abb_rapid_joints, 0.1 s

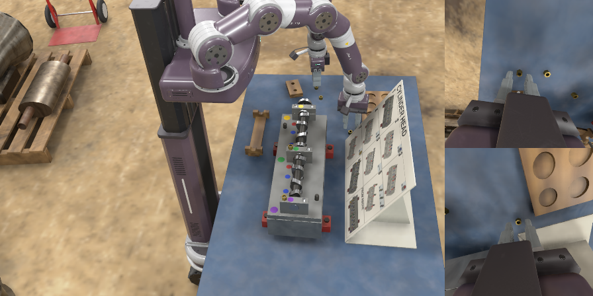R joints -28 71 22 65 -1 22 -54, 455 17 41, 1 0 -100, 99 -13 1, 27. L joints 16 50 49 89 -1 -7 -8, 324 266 39, 0 0 -100, 14 -99 0, 27. Torso joints 889. Base. Camera 386 -1273 1196, -22 69 -69, 98 19 -12
T_ROB_R: MoveAbsJ [-27.6,70.7,21.8,65.0,-0.7,22.1,-54.5], vmax, fine, tool0;
T_ROB_R: g_MoveTo 27.3;
T_ROB_L: MoveAbsJ [16.3,49.6,48.9,88.7,-0.8,-7.4,-7.7], vmax, fine, tool0;
T_ROB_L: g_MoveTo 27.3;
Set_torso [888.5];
Set_base [0.0,0.0,0.0];

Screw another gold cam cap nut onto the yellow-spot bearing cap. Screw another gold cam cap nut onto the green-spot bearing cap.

T_ROB_R: MoveAbsJ [-27.5,70.7,21.8,65.1,-0.7,22.0,-54.5], vmax, fine, tool0;
T_ROB_L: MoveAbsJ [16.0,49.7,48.9,88.7,-0.8,-7.3,-7.5], vmax, fine, tool0;
